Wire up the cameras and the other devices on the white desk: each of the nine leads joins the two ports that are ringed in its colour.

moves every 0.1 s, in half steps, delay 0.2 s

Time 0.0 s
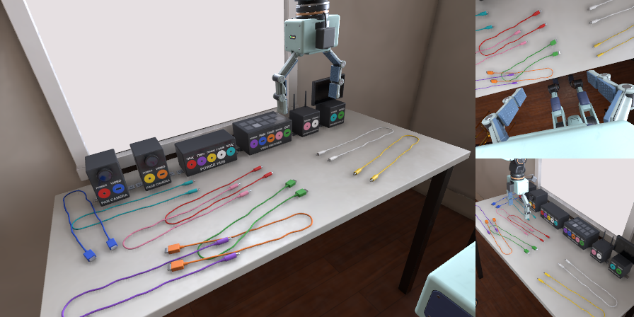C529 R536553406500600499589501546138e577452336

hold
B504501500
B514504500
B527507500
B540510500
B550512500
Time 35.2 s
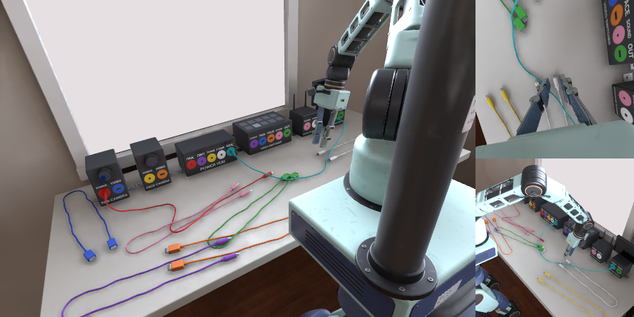C529 R563612473478597487450500586025e593486417

R505510504499500502497
R510522507
R514534508497502501500
R511540509
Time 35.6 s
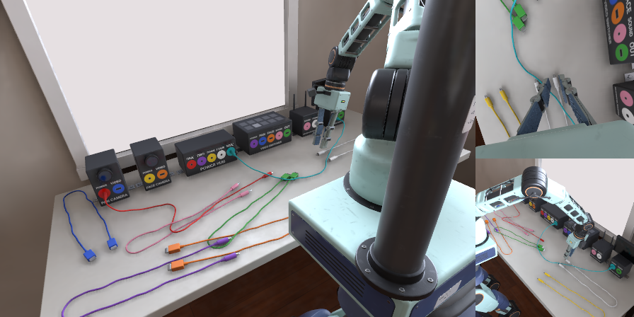C529 R564613473477596487450500586022e593487418

R504534506
R502520501
R500510500
hold
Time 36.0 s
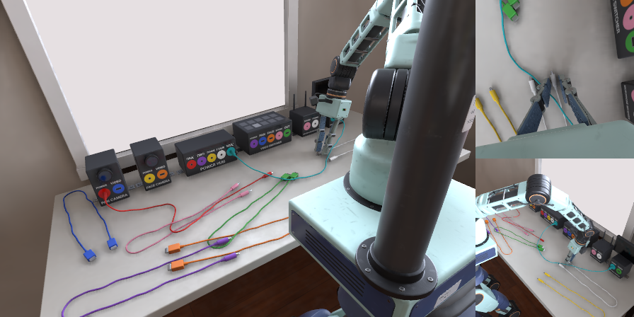C529 R566621475476596486450501587022e595494421

hold
R500506500500500500490
R502506501500500500490
R502506501500500500490
R501504498500500500487
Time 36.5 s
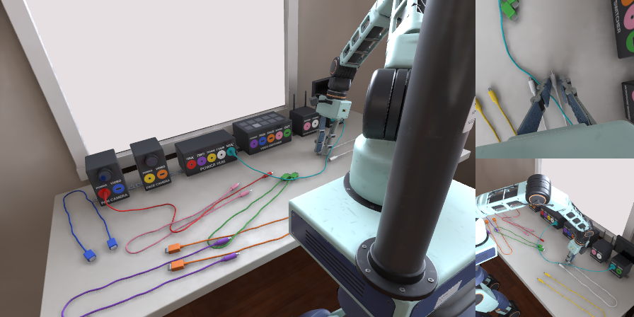C529 R566621475476596487450500587022e595494421

hold
hold
hold
hold
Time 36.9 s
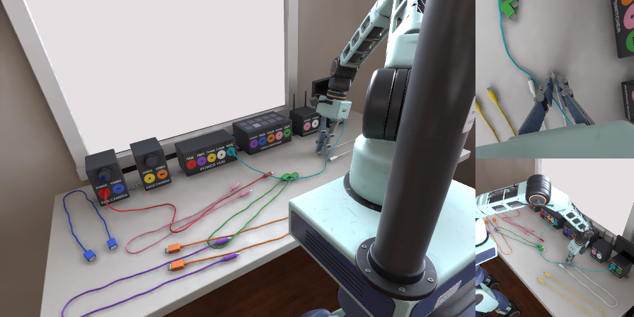C529 R566621475476596487450500587011e595494421

hold
hold
R501490498
R502470501500502500500
R503438508500514500500
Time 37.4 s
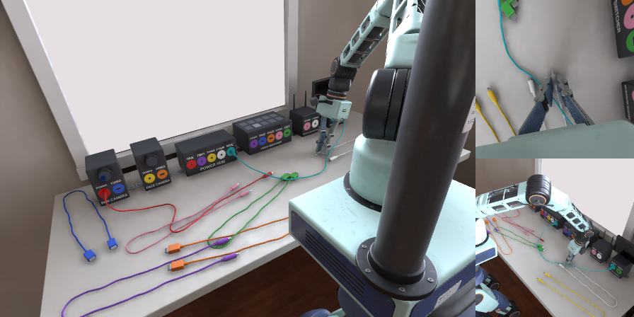C529 R566621475476596487450500587010e595494421

R506418518500528500500
R510424528498548499500
R515442537498562499500
R517466542500568500500
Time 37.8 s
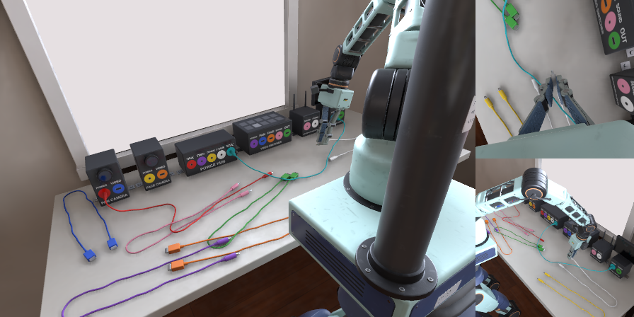C529 R567609477475596490460500592010e594487417

R519484543502570501500
R517496542502568501500
R517500542500568500500
R517500542500568500500
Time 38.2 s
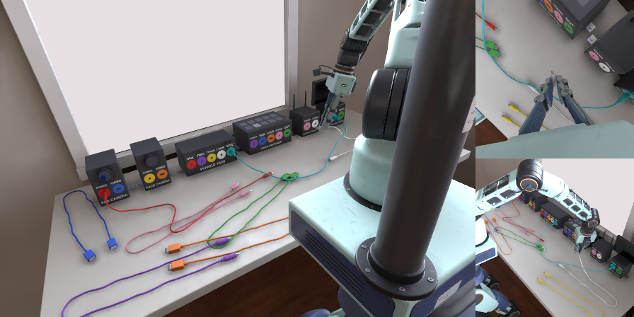C529 R570601486473596502510500600010e592481413

R517498542501570498500
R517498542501570498500
R517502542500568500500
R513518540500558500500
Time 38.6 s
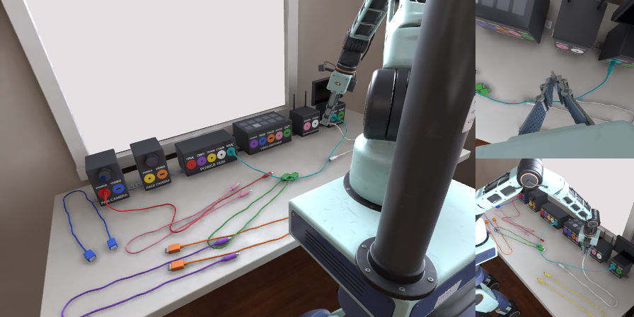C529 R574601495478596515559501581010e587480415

R506534537501546498500
R496546531501526498500
R492546525
R491532520
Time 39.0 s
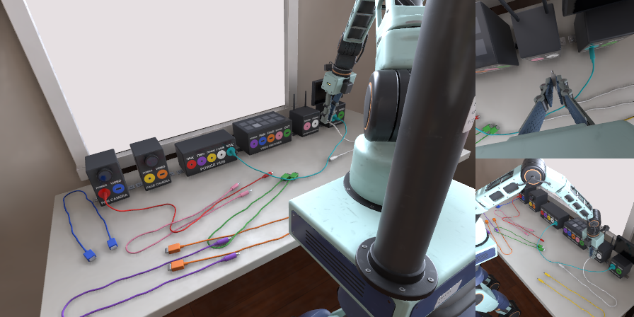C529 R577604504487597523588501548010e579482419

R492512514
R494502508
hold
R499500502
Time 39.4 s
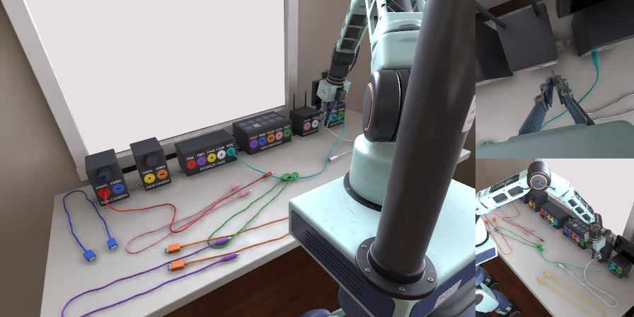C529 R575611508488597523590501544010e577488424

hold
hold
hold
R498500504
R494500508
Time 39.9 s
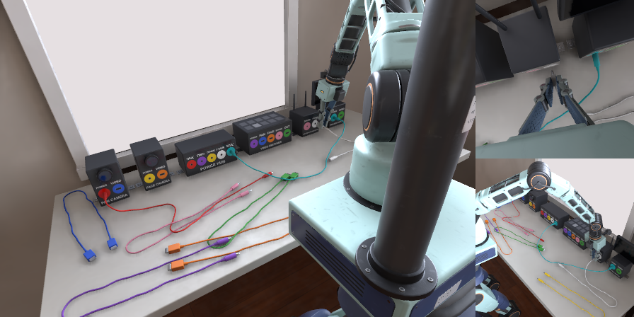C529 R575611509488596523590500545010e577489425

R493500510
R494500508
R496500509
R495498511
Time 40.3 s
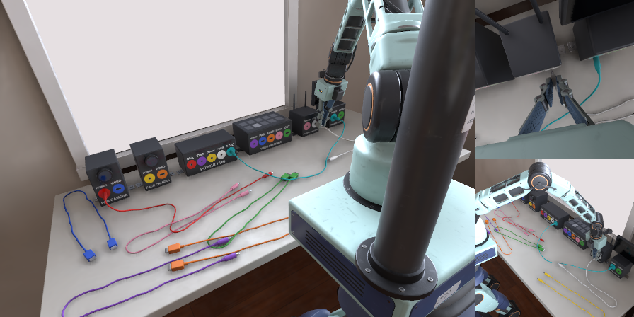C529 R574611511488597523590500545010e576489425

R492498514502500501500
R490498518504500502500
R489496521
R487496525506500502500
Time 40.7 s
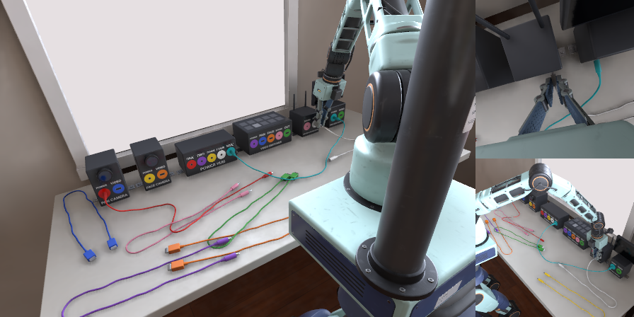C529 R573611512488597523590501544010e575491426

R487496525
hold
R493496512504500500500
R498498506503500499500
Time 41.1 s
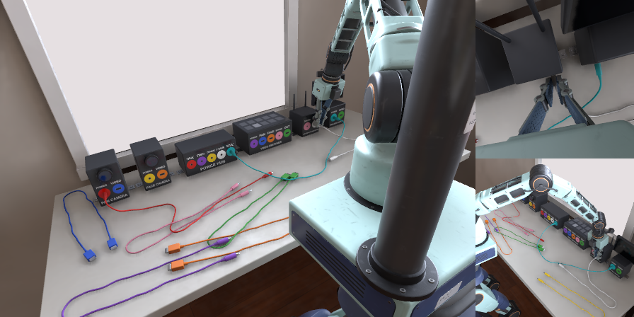C529 R572611513487597523590501545010e575492427

R500498500
R502500496
R502500496500500500500
hold
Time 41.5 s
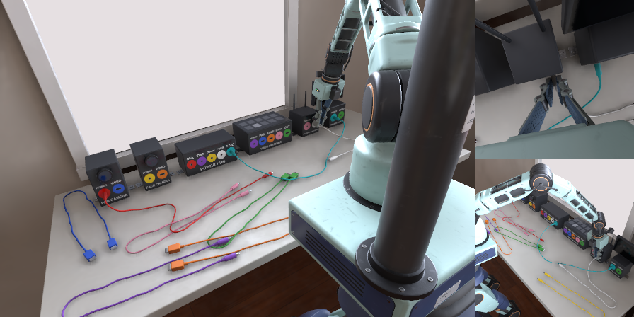C529 R572611513488596523589500545010e575491427

hold
R502500496500500500510
R502500496500500500509
hold
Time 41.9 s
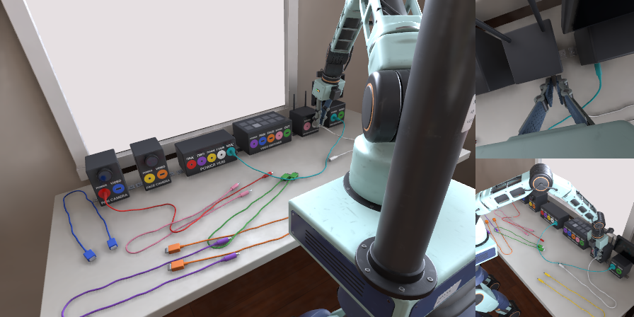C529 R572611513488596524590500545010e575491427

hold
R500498500
R503486493
R506474481500500500506
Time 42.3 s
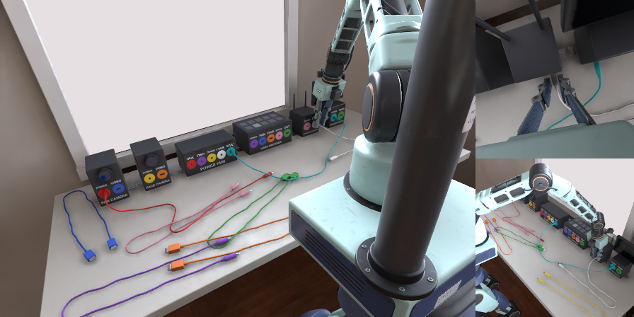C529 R573611513488596524590500545019e575491426

R501460457500506500500
R492456433498514499500
R464472415498526499500
R439494404499534502500
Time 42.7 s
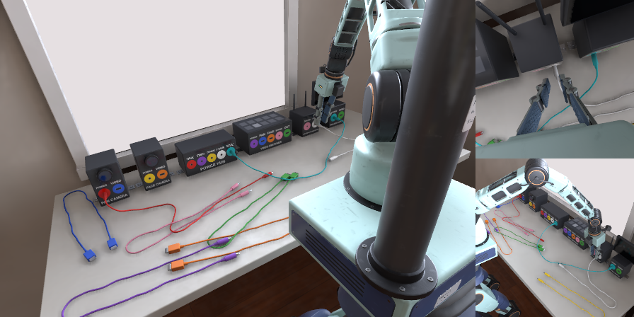C529 R573605506489596524591500542025e575485422

R428504398499538502500
R430502398498540499500
R426502399498540499500
R423502400498540499500
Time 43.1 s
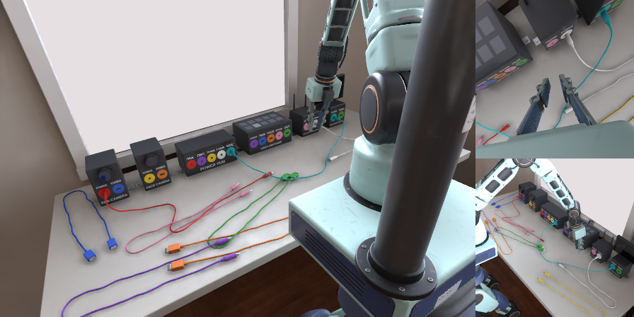C529 R560603485495596526599501517025e564470411

R428500404497538501500
R427500406497538501500
R423502404498540499500e409488433
R420500403498540499500e418490428
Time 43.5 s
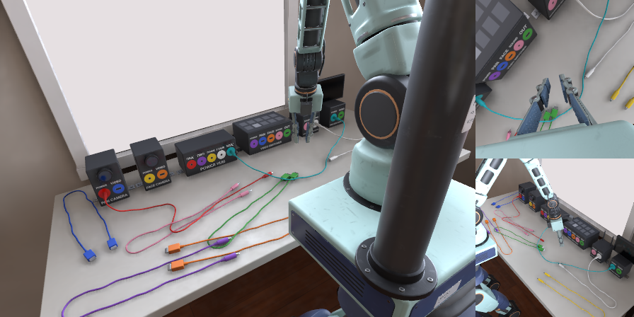C529 R544603463503596527599501487025e543462399

R422500403498540499500e427494425
R421500401499540502500e433496422
R422502402500538500500e440500418
R421500401498538499500e443506415
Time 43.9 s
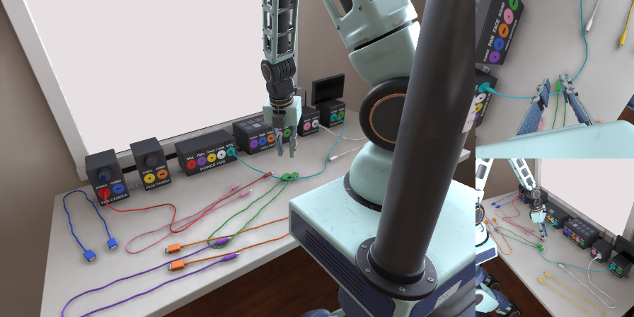C529 R527603442511596524590500457025e525460383

R421502399497538501500e448508413
R423502400499536502500e459510417
R427506395500538500500
R431508392500538500500
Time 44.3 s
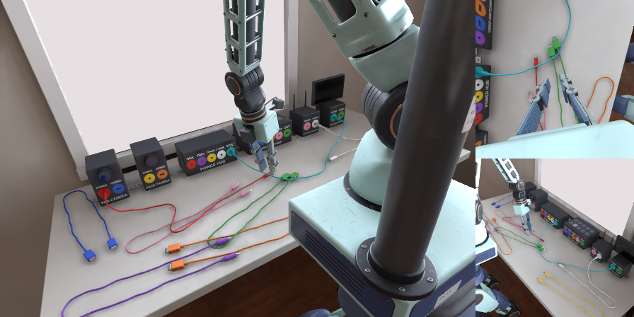C529 R510603420517597520575500433025e512461364

R437512393497538501500
R443514393497538501500
R449516396499536502500
R457518408499530502500
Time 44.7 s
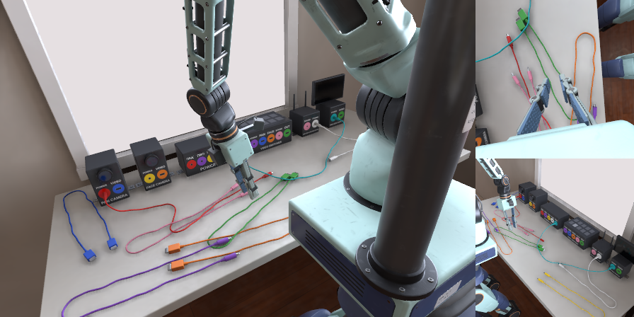C529 R496605397523596514552500415025e505464346

R466518427497524501500
R475520446497518501500
R487520470497510501500
R494518489
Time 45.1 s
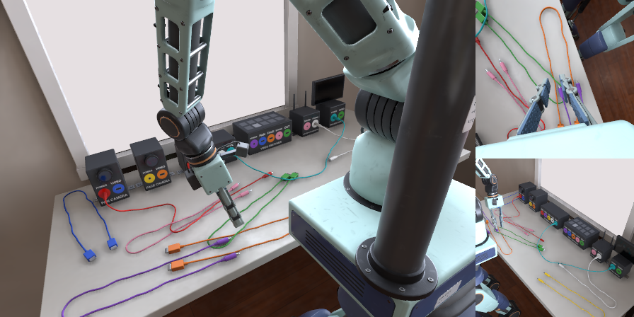C529 R487609379525596509533500406025e502469334

R498510499499502502500
R500506500
hold
hold
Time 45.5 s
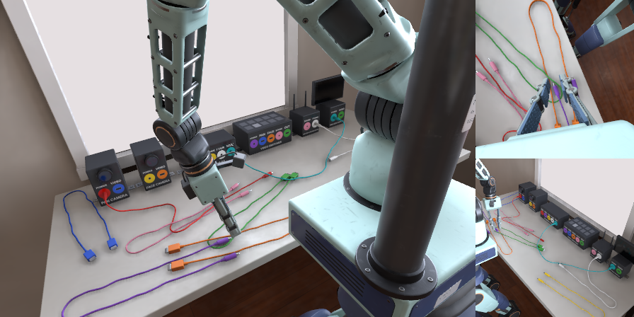C529 R486612376525597508529500404025e499471333

hold
R491502501500498500490
R479506498498494499500
R466514494498492499500
R457522495498490499500
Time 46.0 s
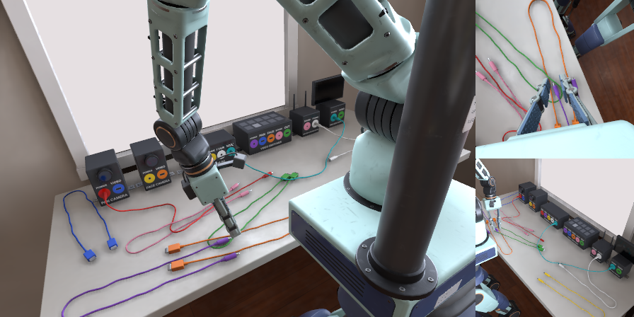C529 R485612376524597508530500405024e499471333

R469530496500492500500
R486534498
R496528498
R500516500
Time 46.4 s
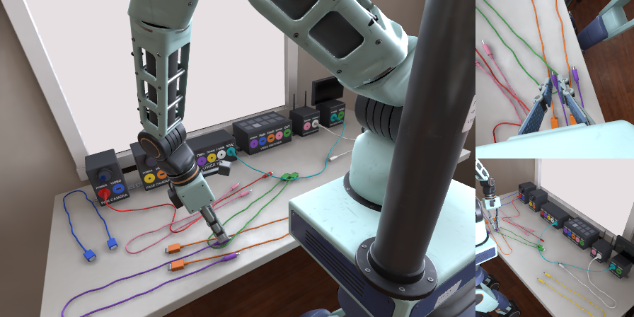C529 R478617375525596509536499407015e493477333

R502508501
R500508500500500500485
hold
hold
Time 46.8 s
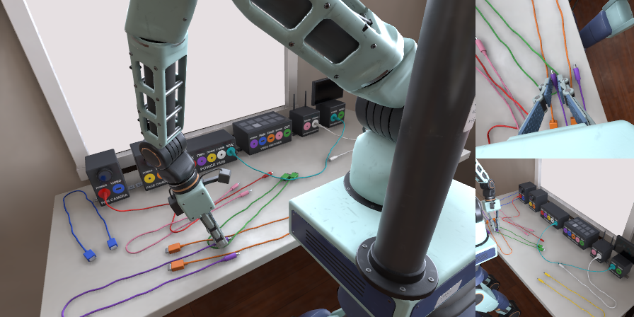C529 R477621375524597509536499407015e491479333

hold
hold
hold
hold
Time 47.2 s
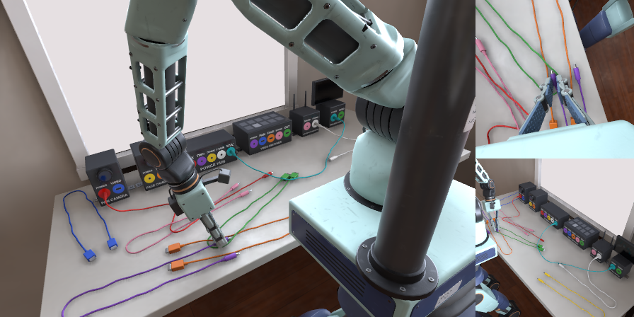C529 R477621375524597509536499407011e491479333

hold
R502494501
R502474501
R502440505500496500500
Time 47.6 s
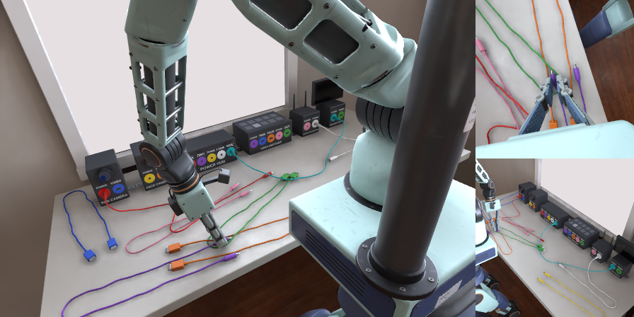C529 R477621375524597509536499407010e491479333

R499410513500490500500
R495390528498482499500
R493390547501470498500
R488418573501452498500
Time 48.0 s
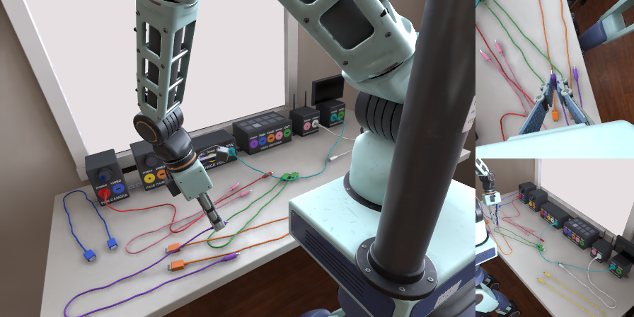C529 R477605377523597510541499409010e499471332

R484452598501436498500
R481488611503428499500
R480510609502426501500
R479516611502424501500
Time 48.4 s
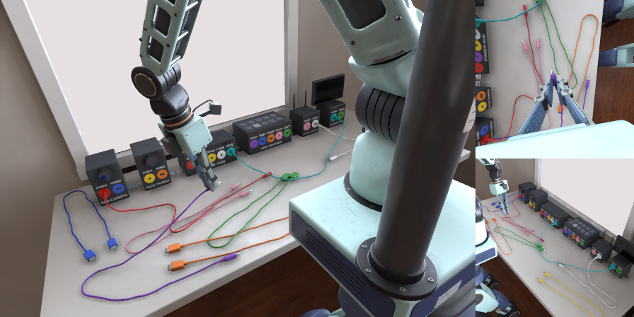C529 R474591394518597517573499432010e509462339

R481518610502428501500
R481518610502426501500
R480518607501428503500
R482520603499430502500
